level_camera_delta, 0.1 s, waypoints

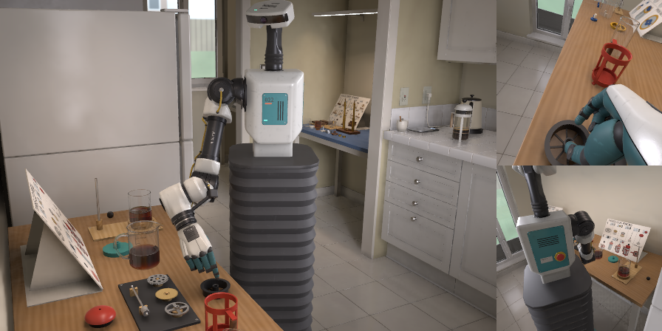R -89 616 1218, 36 93 10, 27 0 -96, 15, tips 15 26 124, 16 68 125, 7 43 74, -10 40 66, -21 39 59. Base. Camera 686, 0 26 97, 100 -1 0

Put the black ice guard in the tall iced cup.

R500531501500500499499t500500500i500500500m500500501r500500500l501500500 B500500500
